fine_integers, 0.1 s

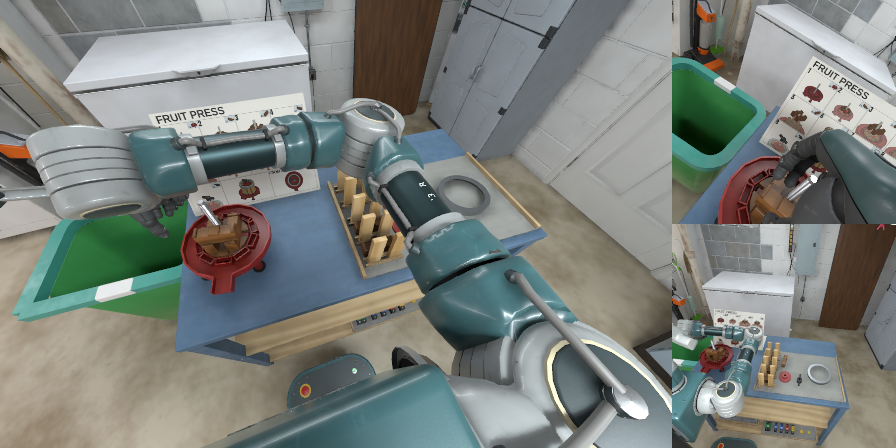R 450 203 254, 0 20 -98, 100 8 2, 32, tips 15 23 124, 24 70 125, 6 70 126, -10 40 66, -22 39 59. Base. Head -18 55. Camera 122 -23 590, 54 -18 -82, -32 -95 0
44997,20339,25402,-20351,-22014,-2273,3221,1482,2297,12430,2369,6985,12535,626,7049,12551,-965,4023,6574,-2164,3892,5902,0,0,0,-3223,9617

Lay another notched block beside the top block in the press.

45045,20096,25479,-20345,-22008,-2276,3263,1488,2307,12431,2369,7085,12535,622,7069,12545,-968,4031,6586,-2139,3893,5864,-2,8,-1,-3206,9612
